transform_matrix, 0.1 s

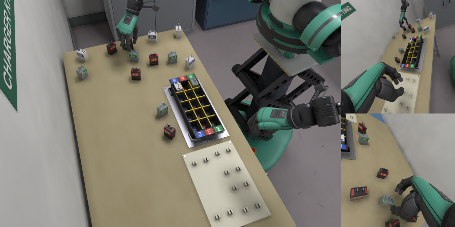R 610 -305 892, 2 1 -100, 79 61 2, 37, tips 15 21 124, 23 73 125, 6 73 125, -10 40 66, -22 39 60. L 402 372 1004, 3 -4 -100, -62 78 -5, 13, tips 15 -33 124, 24 -61 126, 6 -61 125, -10 -41 66, -22 -39 60. Base. Camera 857 701 1751, -24 -54 -80, -92 40 0
right matrix: -0.612 0.791 0.015 0.610 0.791 0.612 0.009 -0.305 -0.002 0.017 -1.000 0.892; gripper: 0.037; thumb: 0.015 0.021 0.124; index: 0.023 0.073 0.125; middle: 0.006 0.073 0.125; ring: -0.010 0.040 0.066; little: -0.022 0.039 0.060
left matrix: -0.782 -0.622 0.030 0.402 -0.623 0.781 -0.035 0.372 -0.002 -0.046 -0.999 1.004; gripper: 0.013; thumb: 0.015 -0.033 0.124; index: 0.024 -0.061 0.126; middle: 0.006 -0.061 0.125; ring: -0.010 -0.041 0.066; little: -0.022 -0.039 0.060
base: 0.000 0.000 0.000

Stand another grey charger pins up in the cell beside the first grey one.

right matrix: -0.676 0.737 0.014 0.606 0.737 0.675 0.010 -0.300 -0.002 0.017 -1.000 0.881; thumb: 0.015 0.020 0.124; ring: -0.010 0.041 0.066; little: -0.021 0.039 0.060
left gripper: 0.014; ring: -0.010 -0.041 0.065; little: -0.021 -0.039 0.060
